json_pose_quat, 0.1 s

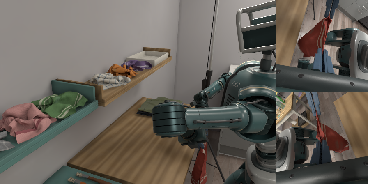R 223 -69 942, -26 75 -60, 91 -1 -41, 2. L 224 51 943, -33 -60 -73, -91 1 41, 3. Base. Camera 138 973 1509, 37 -87 -33, -92 -39 1
{"right": {"position": [0.223, -0.069, 0.942], "rotation": [0.418, -0.693, -0.567, -0.154], "gripper": 0.002}, "left": {"position": [0.224, 0.051, 0.943], "rotation": [0.359, 0.699, -0.613, 0.079], "gripper": 0.003}, "base": [0.000, 0.000, 0.000]}

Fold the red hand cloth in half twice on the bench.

{"right": {"position": [0.229, -0.070, 0.919], "rotation": [0.409, -0.693, -0.572, -0.159], "gripper": 0.000}, "left": {"position": [0.230, 0.051, 0.920], "rotation": [0.348, 0.699, -0.619, 0.085], "gripper": 0.000}}
